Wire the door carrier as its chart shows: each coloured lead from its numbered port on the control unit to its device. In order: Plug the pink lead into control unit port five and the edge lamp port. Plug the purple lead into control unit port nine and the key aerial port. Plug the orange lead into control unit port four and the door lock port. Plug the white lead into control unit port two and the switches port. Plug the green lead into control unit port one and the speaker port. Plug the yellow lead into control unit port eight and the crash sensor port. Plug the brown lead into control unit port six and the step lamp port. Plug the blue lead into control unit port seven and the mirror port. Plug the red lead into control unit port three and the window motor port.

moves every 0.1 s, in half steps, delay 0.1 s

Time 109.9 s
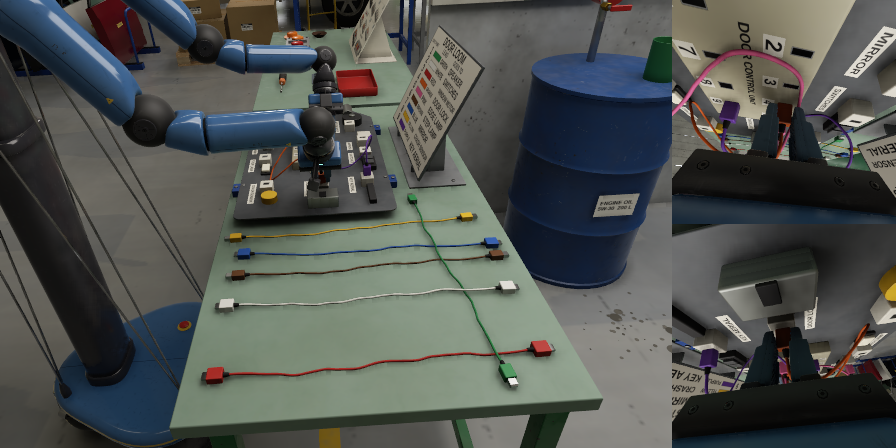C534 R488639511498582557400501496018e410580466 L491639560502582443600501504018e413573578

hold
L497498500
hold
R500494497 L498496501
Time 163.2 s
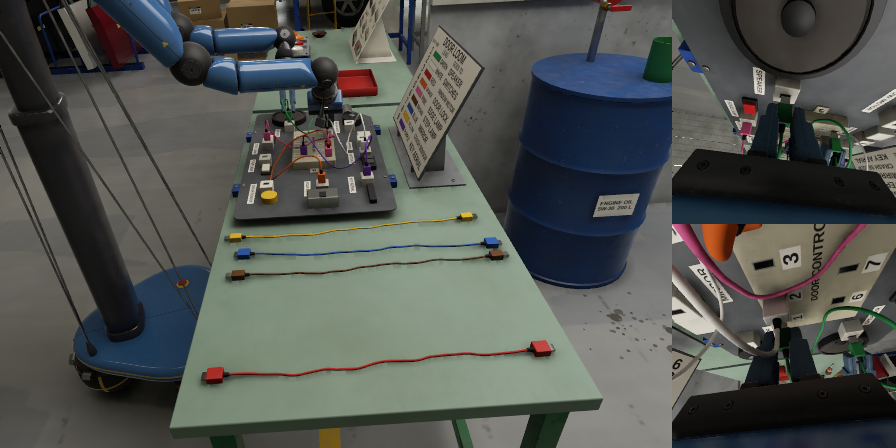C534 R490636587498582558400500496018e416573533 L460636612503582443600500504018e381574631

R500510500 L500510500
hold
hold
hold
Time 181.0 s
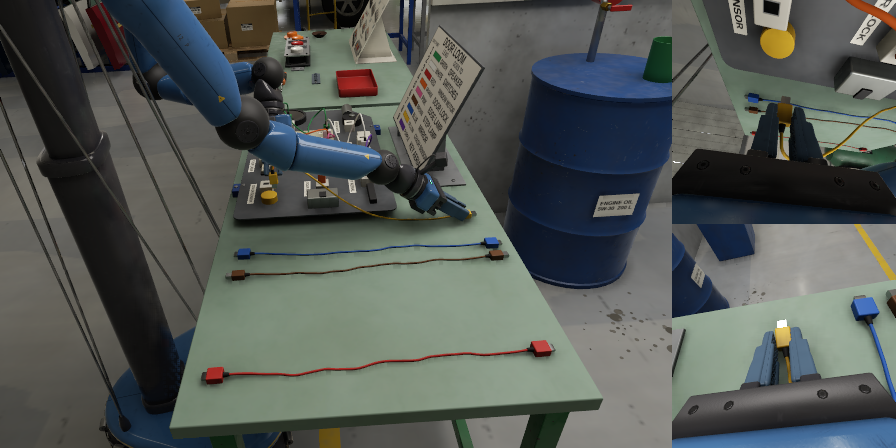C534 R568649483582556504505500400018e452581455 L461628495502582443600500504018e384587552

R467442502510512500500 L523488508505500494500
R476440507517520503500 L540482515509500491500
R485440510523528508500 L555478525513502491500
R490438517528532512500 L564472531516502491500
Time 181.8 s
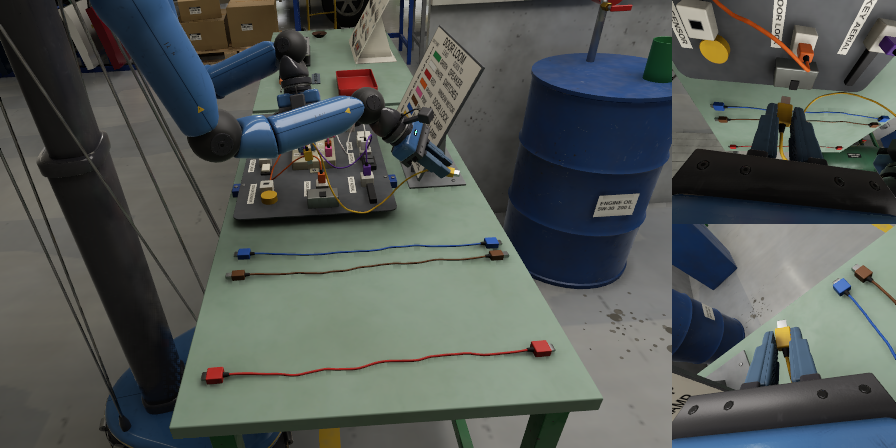C534 R558623489575566495467531411018e443584455 L483617506513590458599487503018e399588547

R453438534534532520500 L564454548519496492500
R445448537532530521500 L563462551520494493500
R437462540532530524500 L565472554519494496500
R432478539530530525500 L565486557519494499500
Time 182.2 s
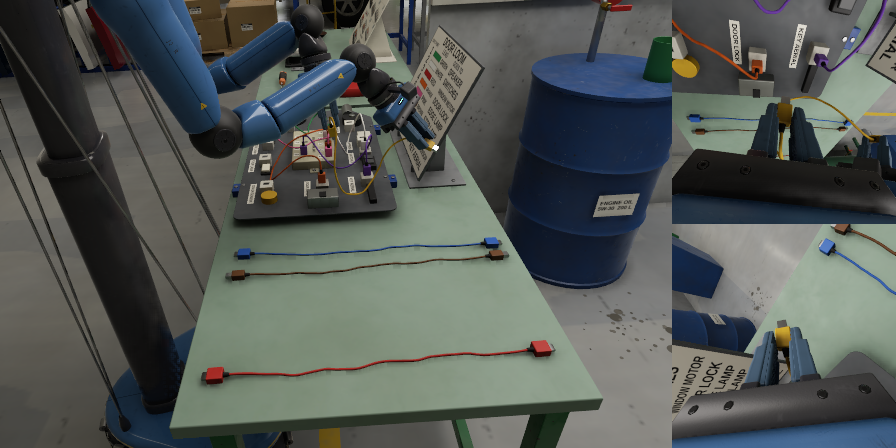C534 R547610497563578497443544431018e444584457 L497608517519594472598481504018e413587545

R427492539529532526500 L564498560517492500500
R425504539527532528500 L562508566517494503500
R422510538524532530500 L560512570516494506500
R415510536522534531500 L558512574517494507500
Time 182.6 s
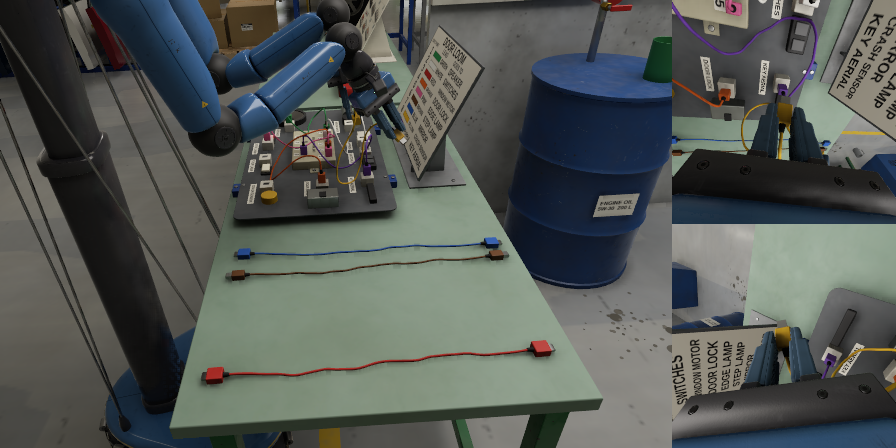C534 R530609505546589502420543457018e442583459 L511608531518597485598483506018e426583545

R413508532518536532500 L556510578520494508500
R410506529513536532500 L551508582520494508500
R412502525511534529500 L543504578517496507500
R444500515507522520500 L525500549511498505500
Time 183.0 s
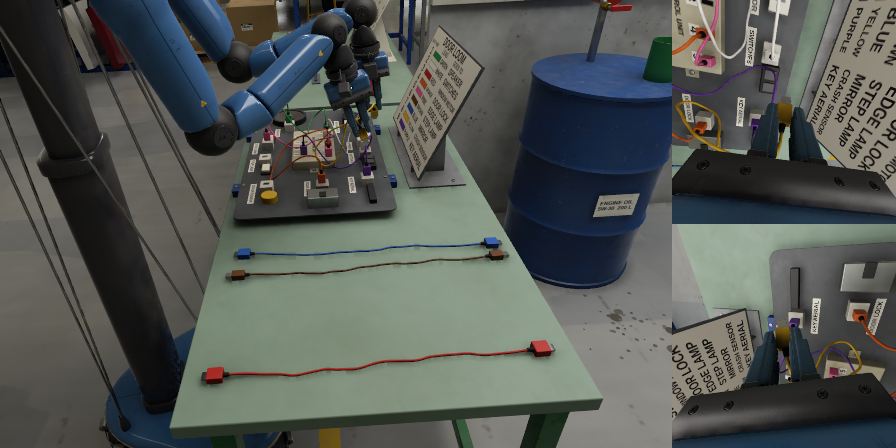C534 R511611512526597504405526485018e440584461 L523611549512599500599488508018e439577548

L507498517
hold
L498500497
hold
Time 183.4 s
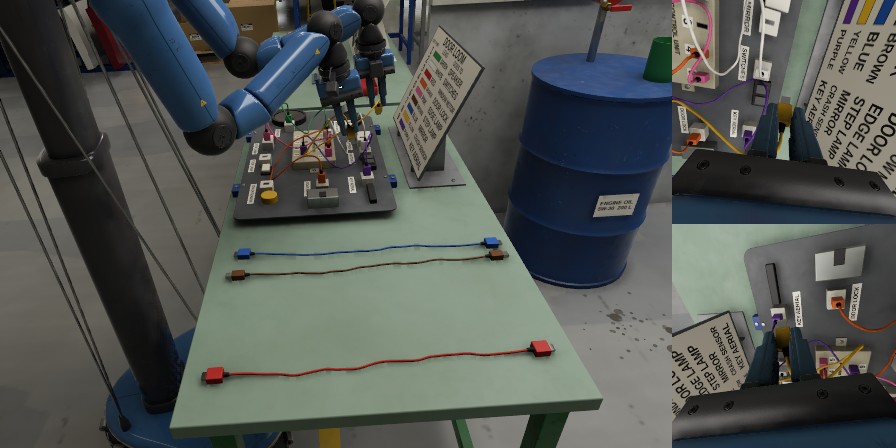C534 R506611513520598505402520492018e440584461 L525611553510599503599489508018e443575549

hold
hold
B498501500
B490504499
B479509498
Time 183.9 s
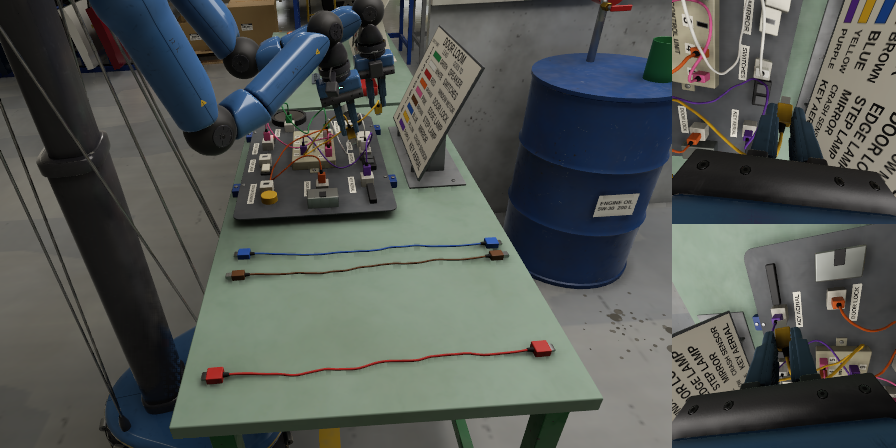C534 R506611513520598504402520492018e439584461 L525611553510599503599489508018e442575549

B468514496
B459517495
B452520495
B449522494
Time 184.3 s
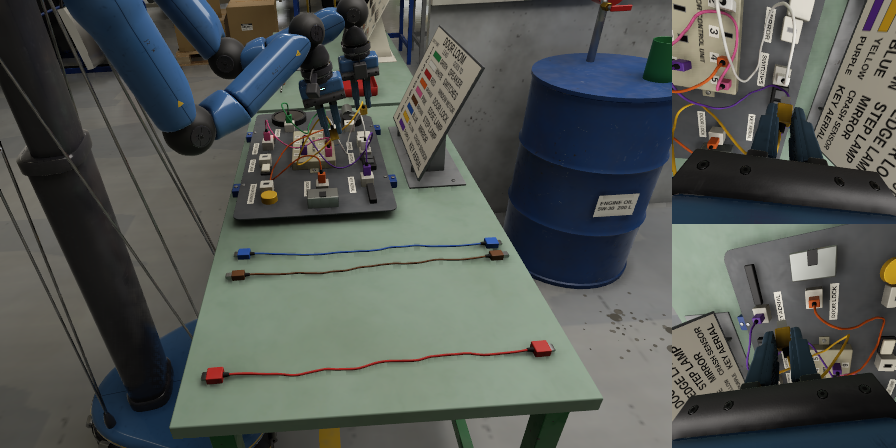C534 R493611514520598504402520493018e425584463 L513611554510599503599490507018e429575551

B448522494
B450521494
B454519495
B462516495
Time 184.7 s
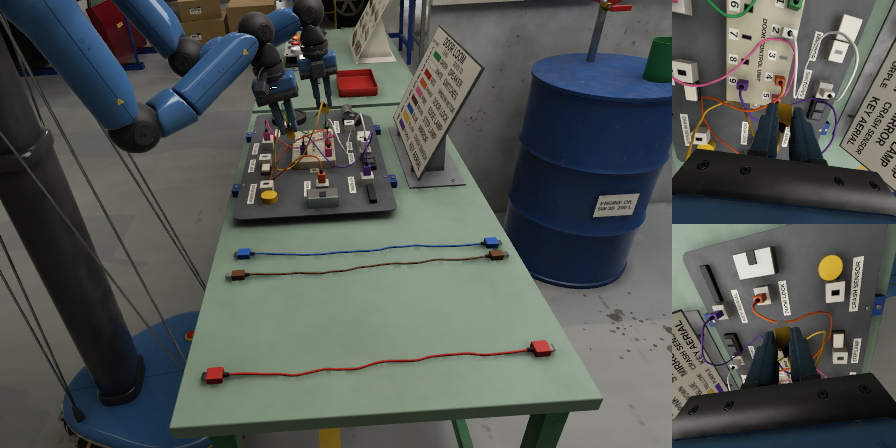C534 R468610517520598504402521494018e400584467 L488610556511599502599489505018e406575555

B470513496
B480509498
B491504499
hold
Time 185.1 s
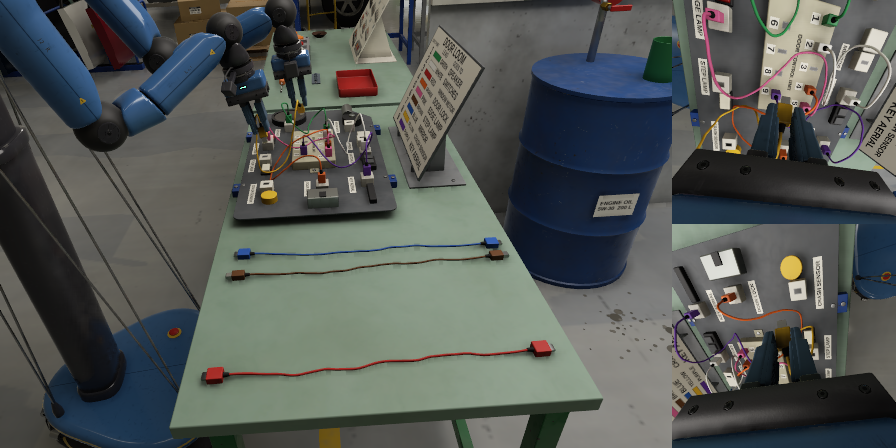C534 R453610519521598504402521496018e385584470 L473610558511599502599489504018e391575558

hold
hold
hold
hold
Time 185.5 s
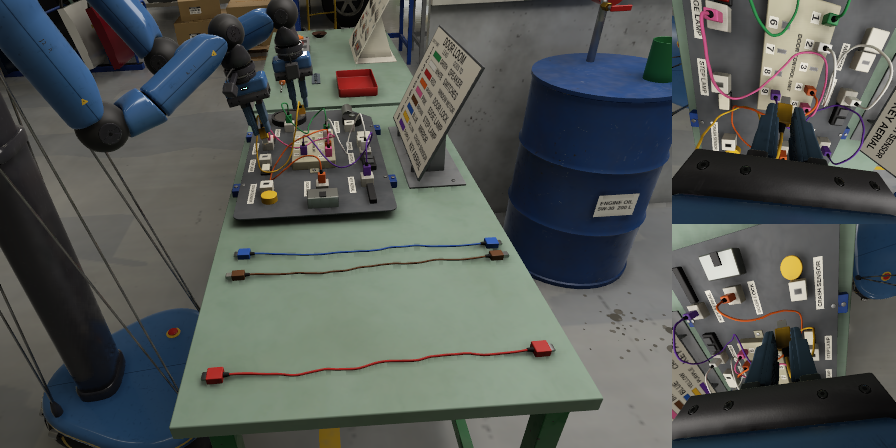C534 R454611519520598504402520496018e385584470 L475611558510599502599490504018e391575558

hold
hold
hold
hold
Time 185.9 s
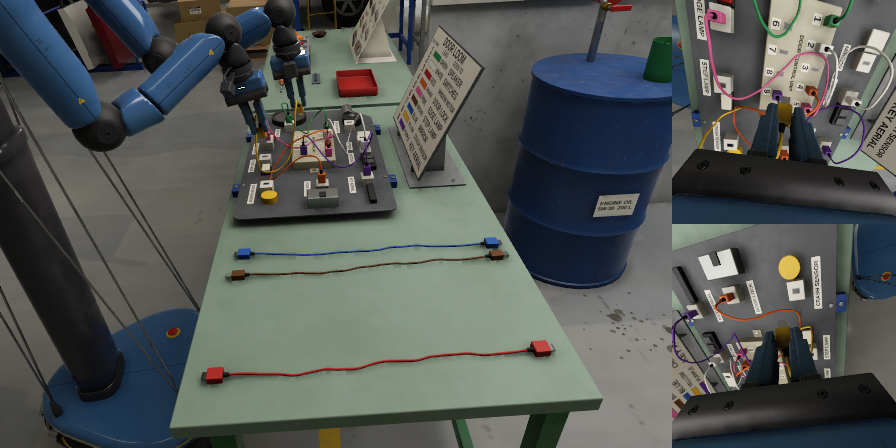C534 R453610519520598504402521496018e385584470 L473610558511599502599489504018e391575558

R500524486515496511500 L503522505480504507500
R496544473531490522500 L504540512462508512500
R492542471538492522500 L503540515455506512500
R493532476540494518500 L503532515454504508500
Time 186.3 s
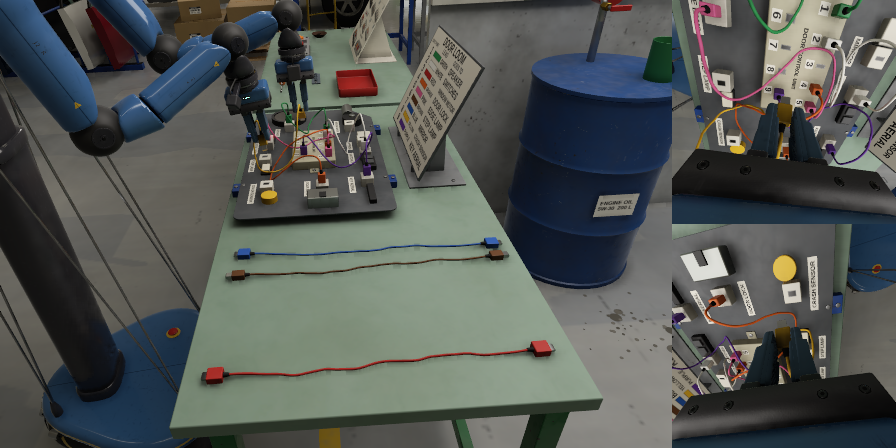C534 R453616516511598515401512494018e384585466 L474615559505599488600495502018e393574561

R494522477543498516500 L502522516455500505500
R495514479544502513500 L504514517455498502500
R497516485537502508500 L505518514463496499500
R500524493528502505500 L506526508472496498500
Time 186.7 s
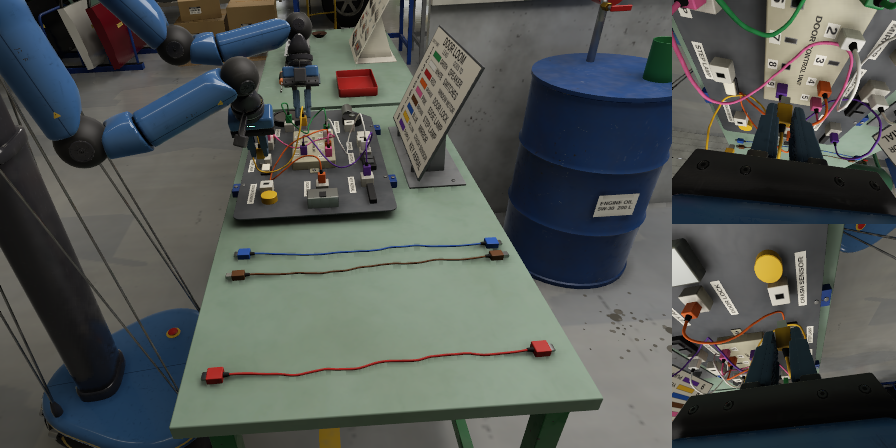C534 R452621511499589546400502494018e379587458 L475621562500589454600501502018e397570571

R504540502514502502500 L504542499484498499500
R507554510 L507554493
R507548510 L506548491
R505532504 L504534495
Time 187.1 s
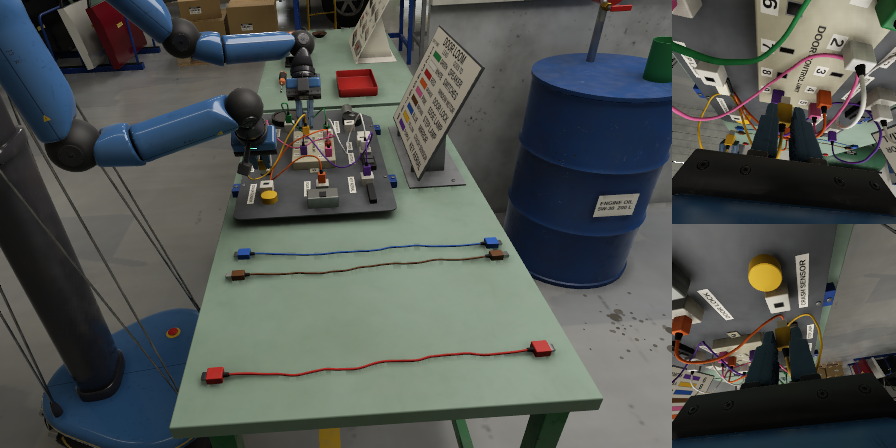C534 R453630511497582557400500495018e377587456 L476630563502582442600500504018e400567575

R501516502 L495520503
R498508501 L485510510
L478504518
L475500523
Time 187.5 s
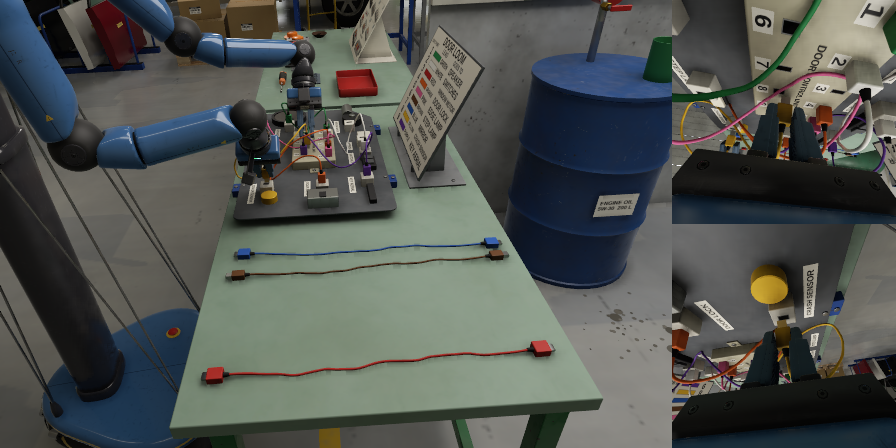C534 R453635512497582557400500495018e378587456 L475636563502582443600500504018e399568575

L475498523
L480500517
L495500503
L510500490
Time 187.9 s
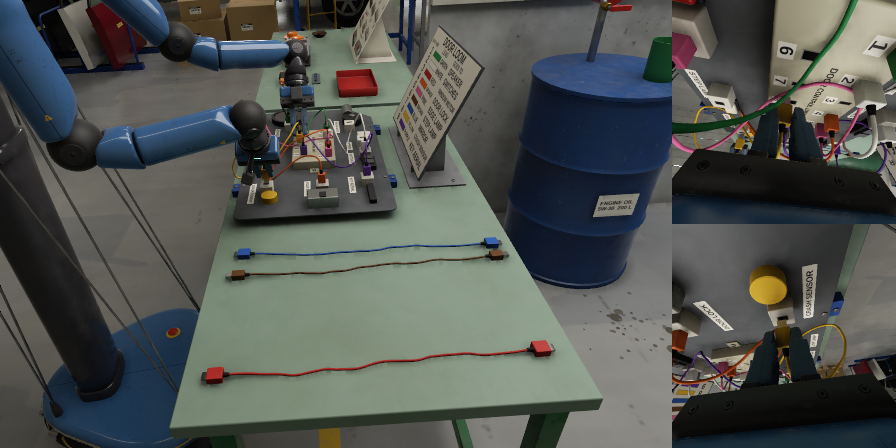C534 R453635512498582557400500495018e378587456 L471636568502582443600500504018e395571576

L519498482
L517498483
L512498489
hold
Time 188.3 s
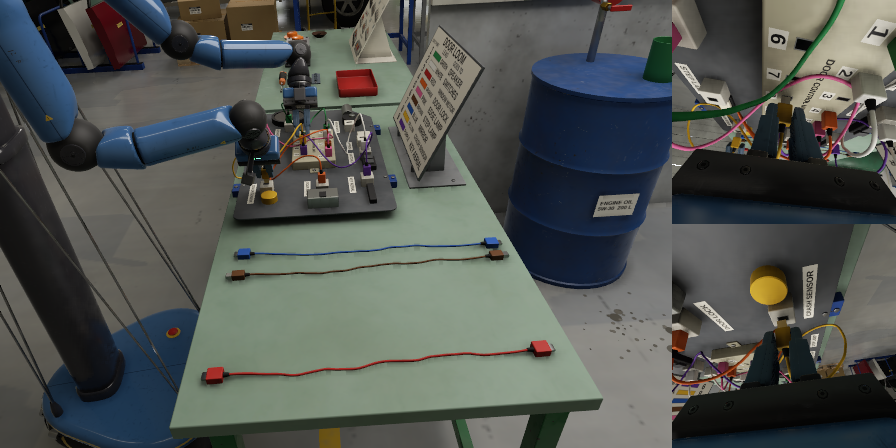C534 R453635512497582557400500495018e378587456 L474636565502582443600500504018e398569575

L500500500
hold
hold
hold
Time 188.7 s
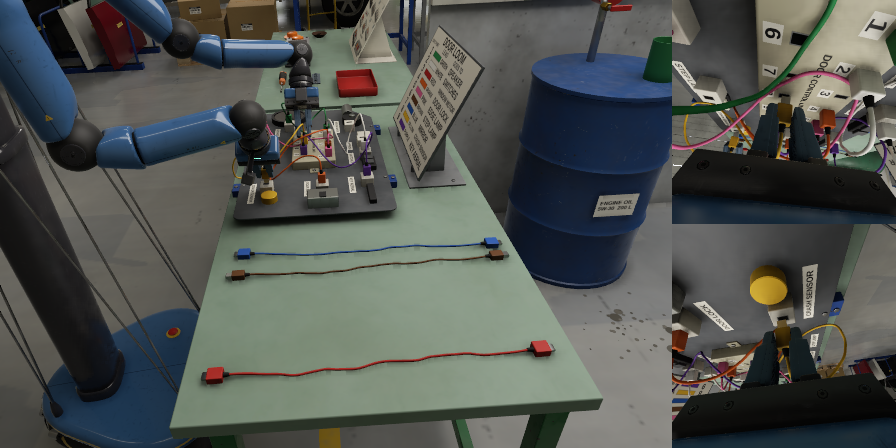C534 R453635512497582557400500495018e378587456 L474636564502582443600500504018e399568575

R499500498 L497498500
R497502500503502500500 L496498501
R496504501 L496502501
R497508500500500500500 L497506500
R500510500 L500508500
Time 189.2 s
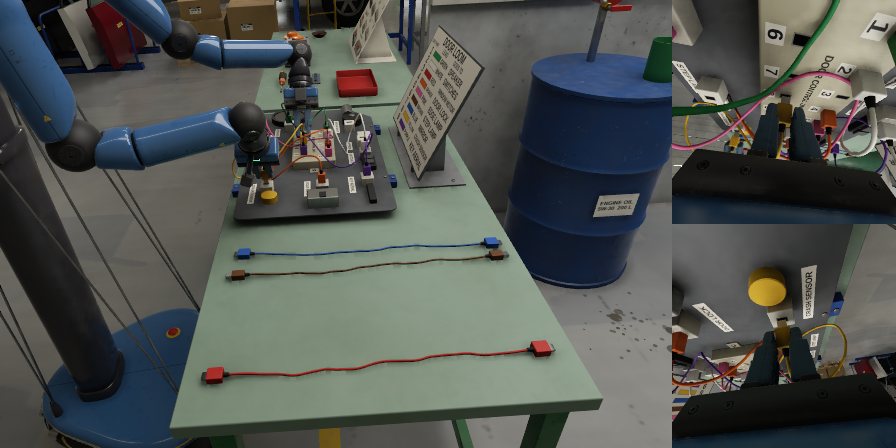C534 R453635512498581558400500496018e377587456 L474636564502582443600500504018e398569575

R500510500 L500508500
L500508500500498500500
hold
hold
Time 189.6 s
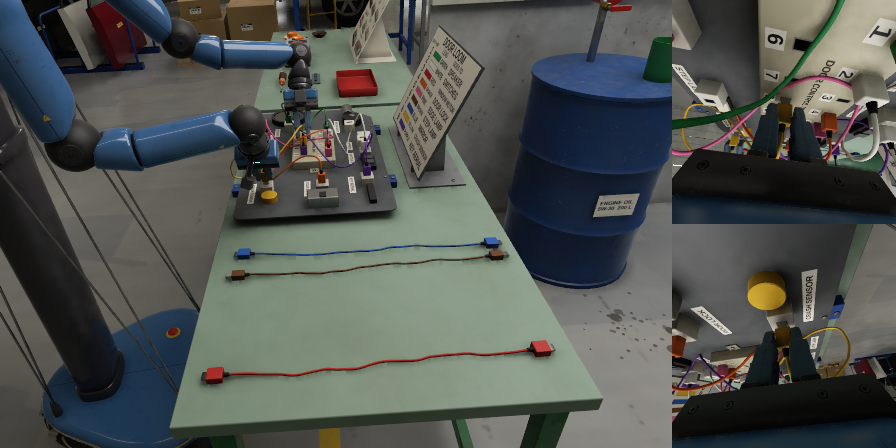C534 R453637512498581558400500496018e377587456 L474637564503582442600500505018e399568575

R500512500 L500512500
R500520500 L500520500
R500522500 L500522500
R500526500 L500526500
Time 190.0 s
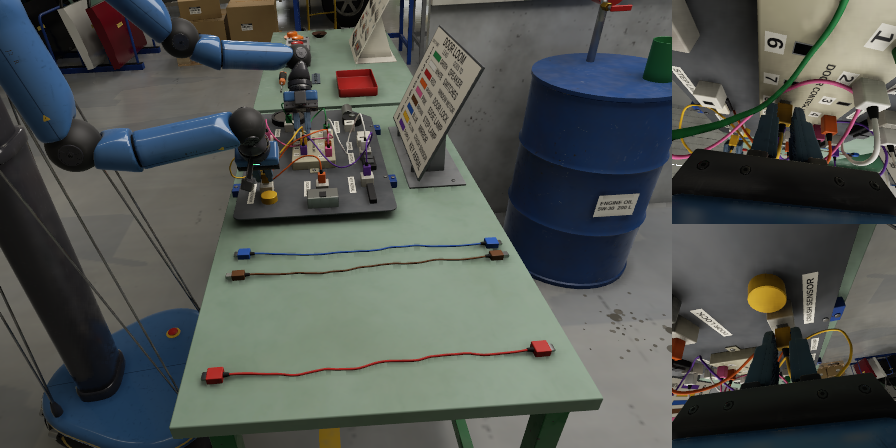C534 R453638512498581558400500496018e377587456 L474638564503581442600500505018e399568576

R500524500 L502526499
L502518499
R500506500 L500508500
R500496500 L500498500
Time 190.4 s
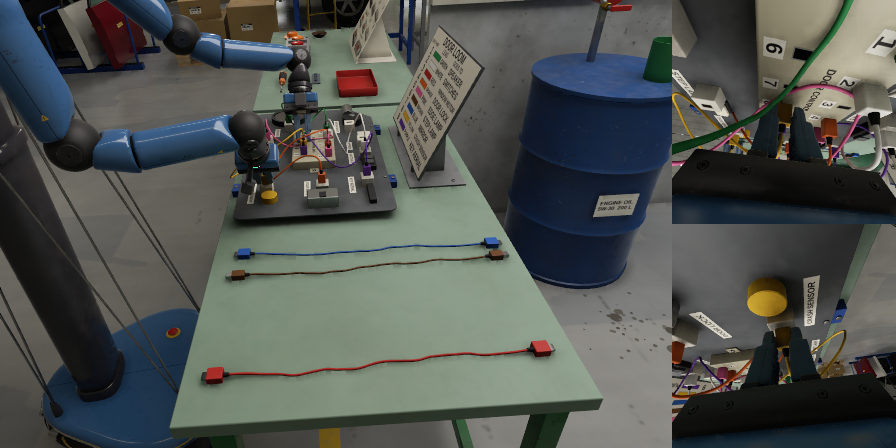C534 R453639512499581559400501496018e378587456 L474639564503581442600500505018e401567576

R500494500 L500494500
hold
hold
R497498500500500500500 L497498500500500500500
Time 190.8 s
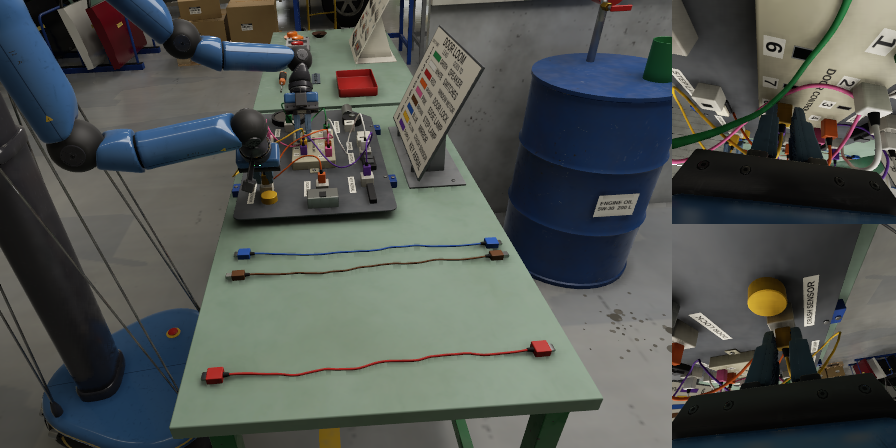C534 R453639512497582557400499496018e377587456 L474639564502582443600501505018e399568575

hold
hold
hold
R497498500500500500500 L497498500500500500500
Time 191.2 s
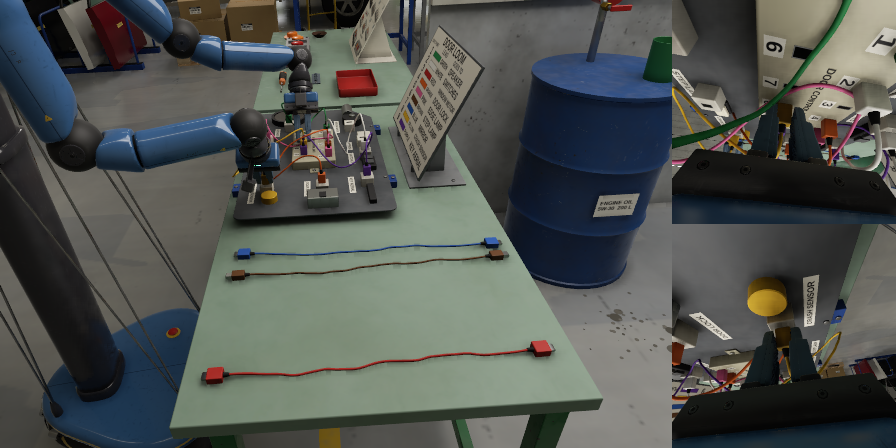C534 R453639512497582557400500496018e377587456 L474639564502582443600500505018e399568575

hold
hold
hold
R497498500500500500514 L497498500500500500514
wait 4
R500500500
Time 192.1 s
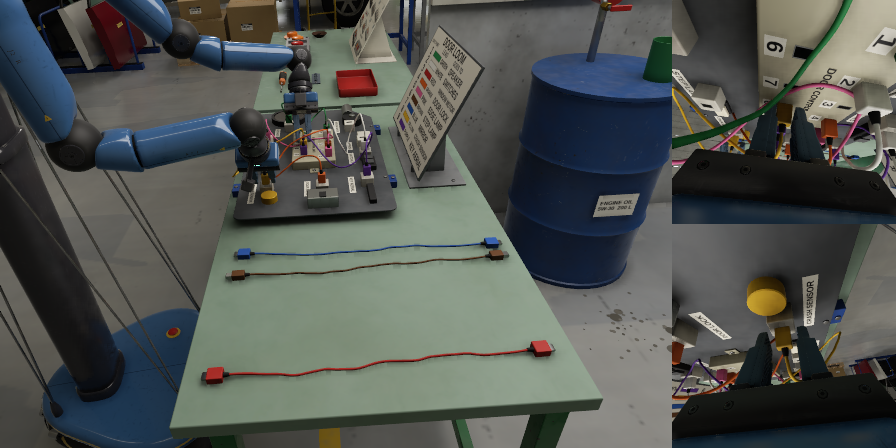C534 R453639512497582557400500496032e377587456 L474639564502582443600500505028e399568575

hold
R501484494 L502484506
R501460484496498498500 L502462516504502499500
R500452483488496496500 L500452514513504501500
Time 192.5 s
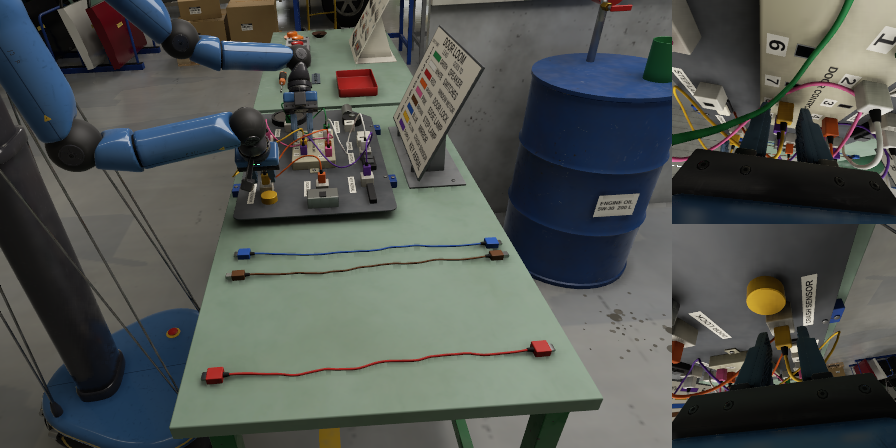C534 R453637512497582557400500496032e377587456 L474637565502582443600500505032e398568575

R500458493479496498500 L500454503521506502500
R501464504470496496500 L502460489530506501500
R503466515463496492500 L505464479537504501500
R506460523461500486500 L505462477542502497500
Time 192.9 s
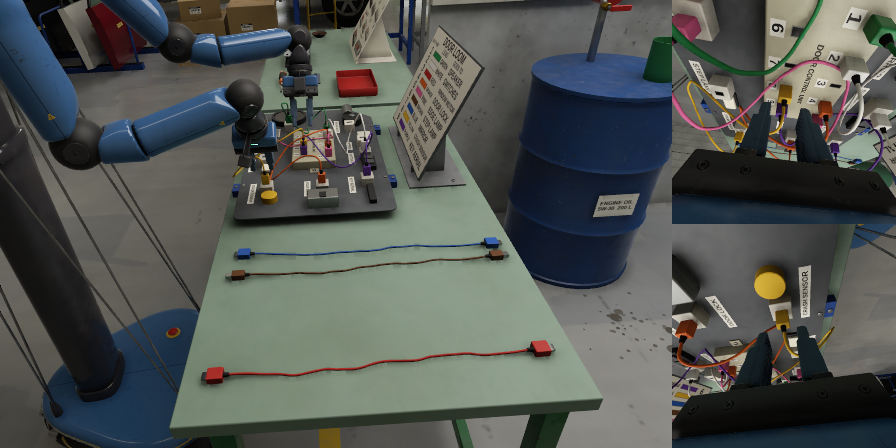C534 R453628510498590544400502493032e379587458 L474628566500590457600500501032e397571572

R505452528460504482500 L506454474543498494500
R502442530463508479500 L500444473542494490500
R499434530467512477500 L499434474541492485500
R499448523476510483500 L498450480529492489500
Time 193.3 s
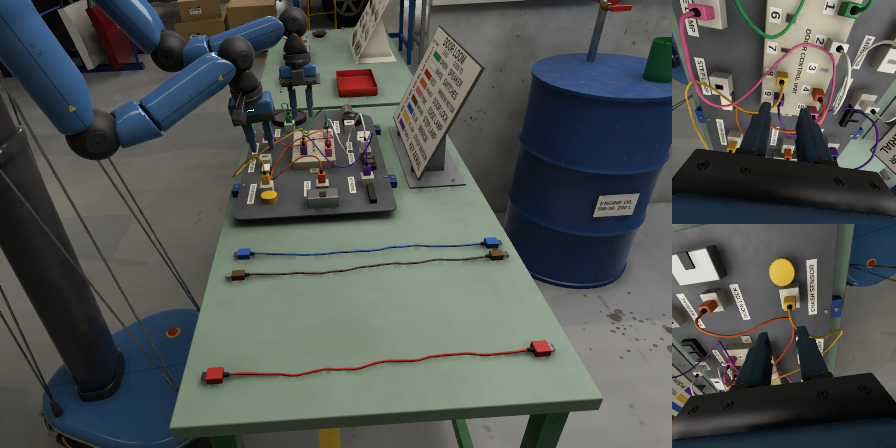C534 R454617516512598515401513494032e383585465 L475617560505599488600495502032e394574562

R498476511490504493500 L497478490512496496500
hold
L503502500500500500500
hold
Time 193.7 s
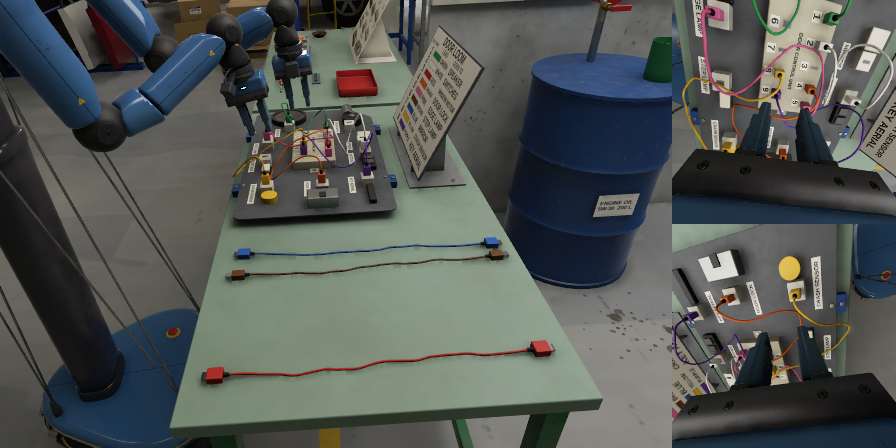C534 R453611519520598504402520497032e385584470 L474610557510599502599490505032e392575558

hold
hold
B503497500
B507492501
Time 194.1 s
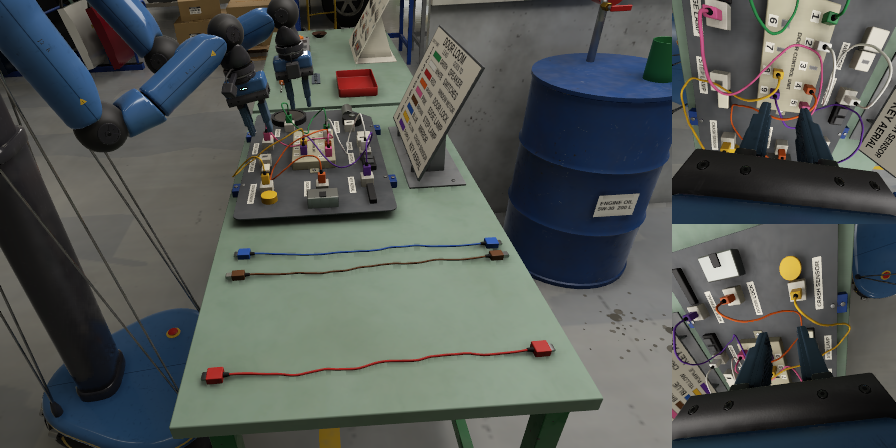C534 R454611519520598504402520497032e385584470 L475611558510599502599490505032e392575558

B512487502
R507502495 B517482502
B522477502
B525474502
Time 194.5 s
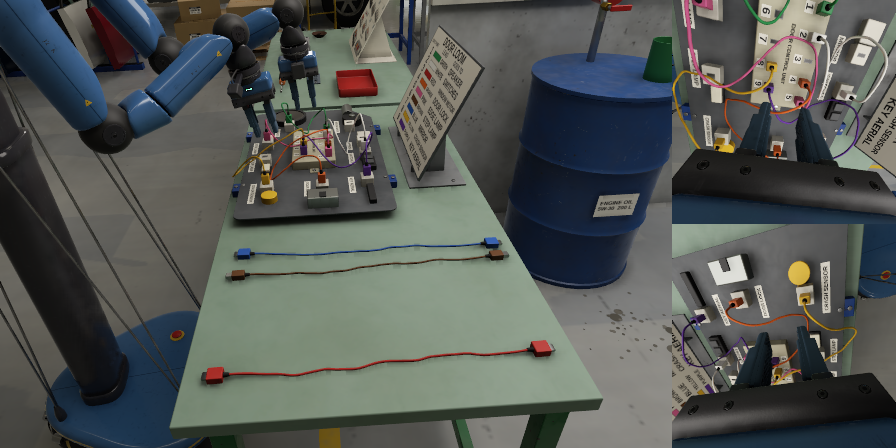C534 R459610515520598504402520496032e391584465 L480610554511599502599489505032e398575554

B528471503
B530469503
B531467504
B532465504
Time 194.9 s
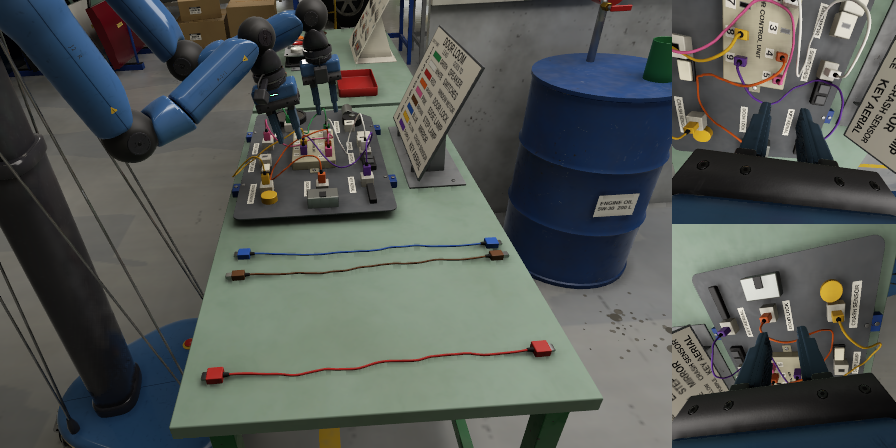C534 R474611505520598504402520495032e405584456 L494611545510599502599490506032e412575544

B533464504
B533465503
B532467503
B530469503
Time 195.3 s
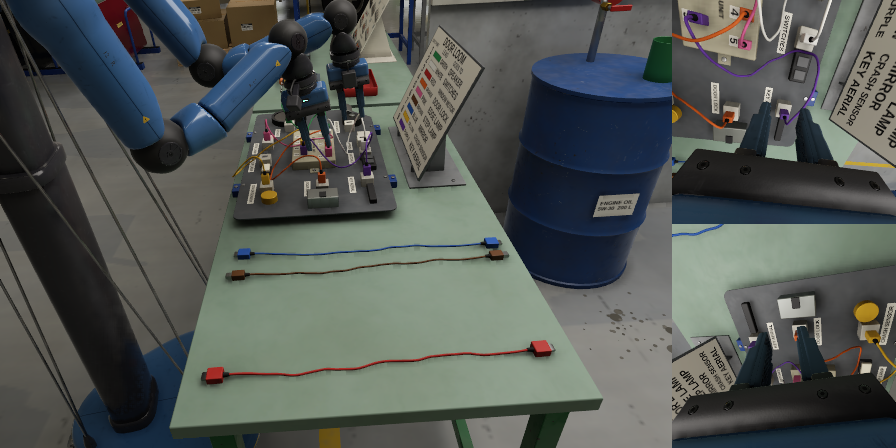C534 R493611493520598505402520494032e427584441 L513611532510599502599490507032e432575529

B528471503
B524474503
B520478503
B516483502
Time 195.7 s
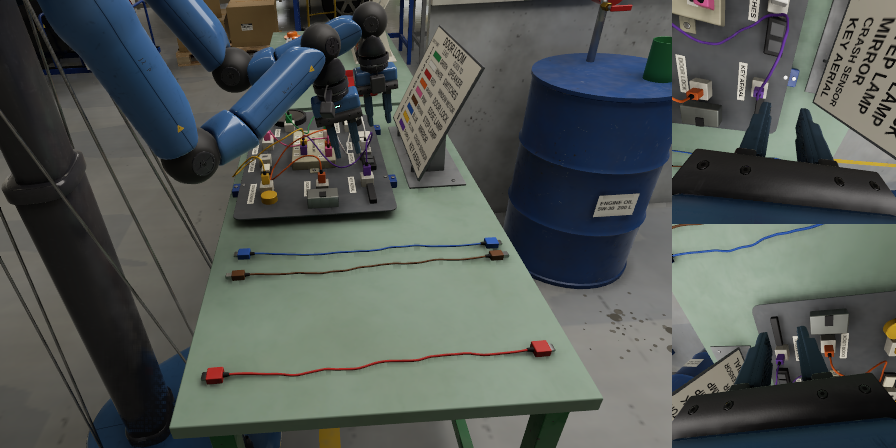C534 R506611485519598505402520493032e438584434 L526611524510599502599490508032e443575522

B512487501
B508492500
hold
hold
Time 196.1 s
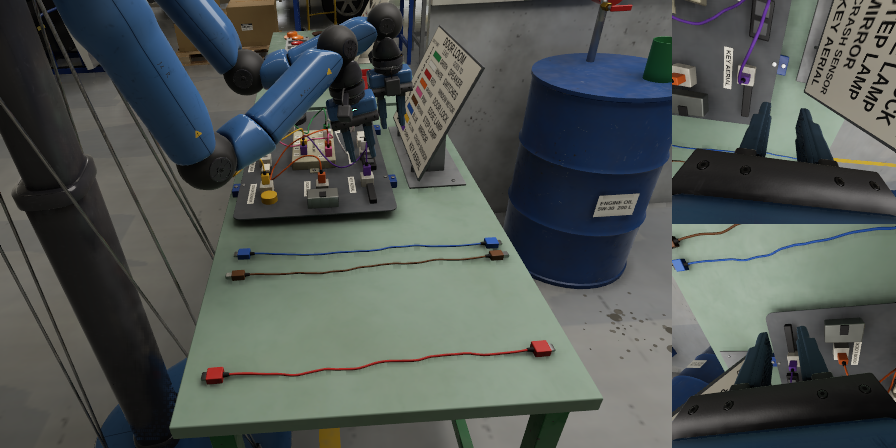C534 R512611480519598505402520493032e445584429 L532611520510599502599490508032e449575517

hold
hold
hold
hold
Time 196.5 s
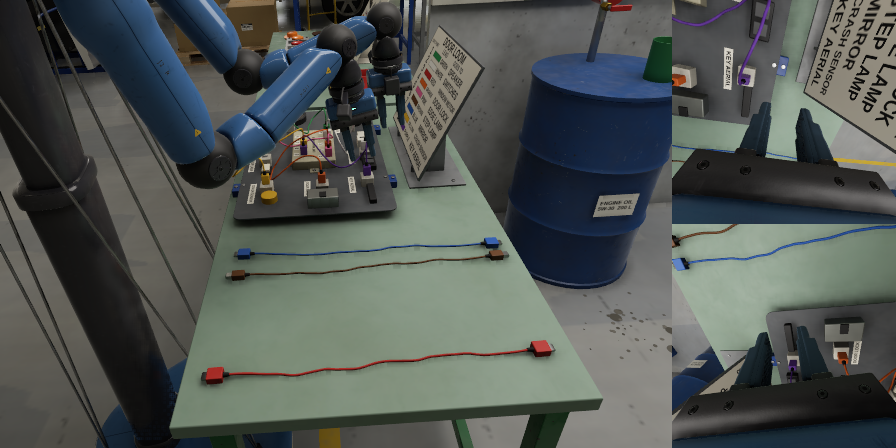C534 R512611481520598505402520493032e445584429 L531611521510599502599490509032e449575518

hold
hold
hold
R503500498 L495502493498498501500
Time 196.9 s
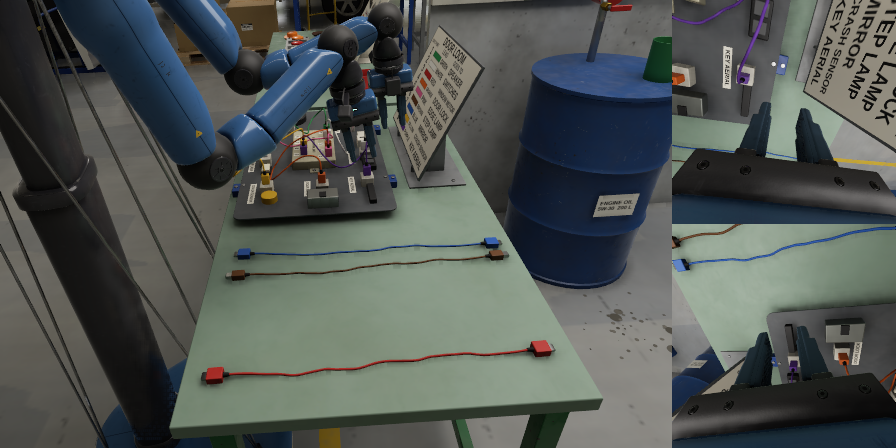C534 R512611481520598505402520493032e445584429 L532611520510599502599490508032e449575517

R531510478498498494500 L485520452493484507500
R562520459496496488500 L474538408486468515500
R574524445494496485500 L465544392485462520500
R575522440494496485500 L458544392487462524500
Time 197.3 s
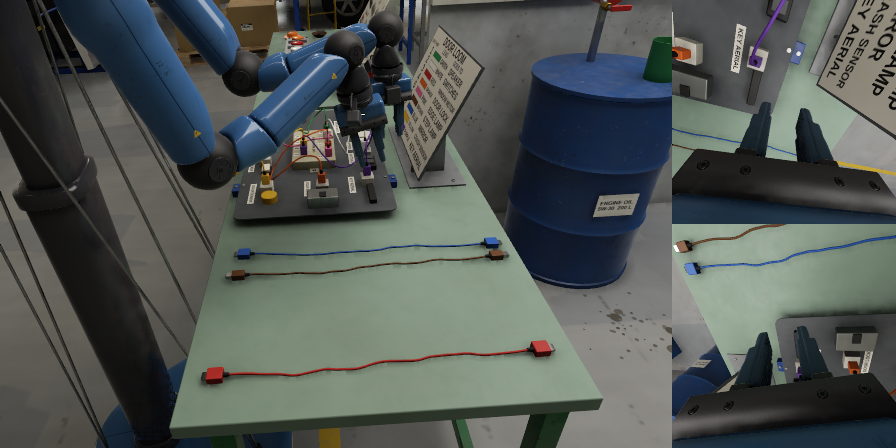C534 R521614475525597503404525491032e447584427 L528616507502600496597499525032e448575513

R571522435493494483500 L450542395490462524500
R567520433491494484500 L444538400494460526500
R562520432490494485500 L437536405497460527500
R560518428487494485500 L434534410498460528500
